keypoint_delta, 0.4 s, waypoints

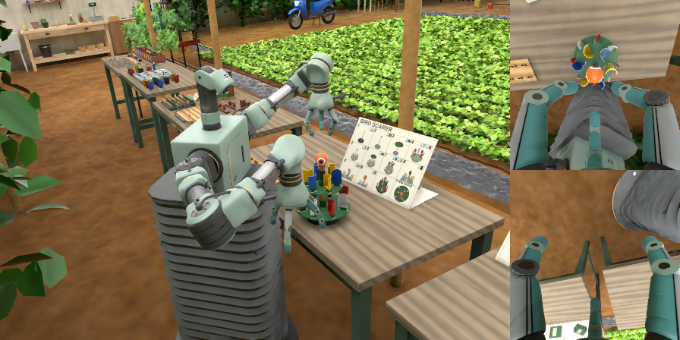R 50 665 1018, 1 100 0, 30 0 96, 142, tips 0 -82 147, 71 41 147, -71 41 147. L 198 567 1525, 0 100 2, 77 1 -63, 58, tips 0 36 146, 32 -19 146, -32 -19 147. Base. Camera 942, -4 42 91, 100 9 0

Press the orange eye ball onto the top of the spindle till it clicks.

done
